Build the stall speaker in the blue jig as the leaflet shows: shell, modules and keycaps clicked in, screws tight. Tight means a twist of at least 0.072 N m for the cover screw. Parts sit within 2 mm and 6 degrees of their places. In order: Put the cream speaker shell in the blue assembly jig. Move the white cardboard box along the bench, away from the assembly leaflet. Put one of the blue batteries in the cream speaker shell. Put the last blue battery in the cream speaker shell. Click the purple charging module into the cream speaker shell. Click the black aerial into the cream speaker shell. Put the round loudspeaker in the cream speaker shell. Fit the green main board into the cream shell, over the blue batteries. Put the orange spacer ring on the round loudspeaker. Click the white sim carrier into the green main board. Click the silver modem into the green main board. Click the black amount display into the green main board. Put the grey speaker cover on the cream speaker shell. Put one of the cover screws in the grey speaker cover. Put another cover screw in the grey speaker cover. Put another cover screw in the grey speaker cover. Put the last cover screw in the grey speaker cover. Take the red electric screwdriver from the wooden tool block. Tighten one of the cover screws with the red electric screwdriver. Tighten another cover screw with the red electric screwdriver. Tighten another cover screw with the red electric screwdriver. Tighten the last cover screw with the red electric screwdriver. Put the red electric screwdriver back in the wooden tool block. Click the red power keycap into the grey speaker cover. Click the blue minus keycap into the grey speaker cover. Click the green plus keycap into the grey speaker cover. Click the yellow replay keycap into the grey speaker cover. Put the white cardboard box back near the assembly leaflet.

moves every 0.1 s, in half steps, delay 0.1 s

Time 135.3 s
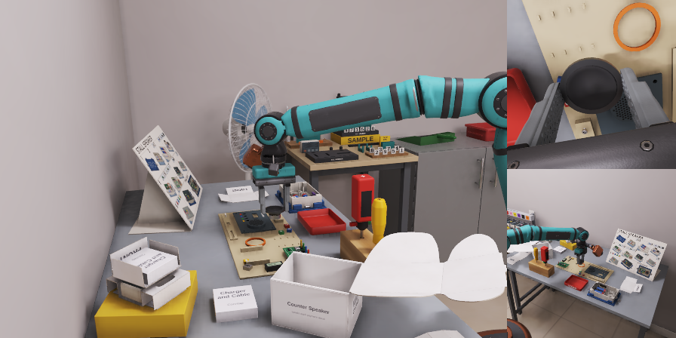C515 R517609545500600499402500480056

R548500673
R548500675
R548502675
R548500675
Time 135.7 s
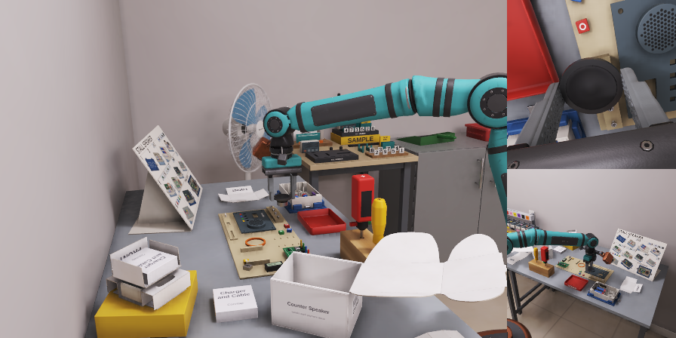C515 R523609569500600499402500480056

R548500675
R548502675
R548500673
R546500667
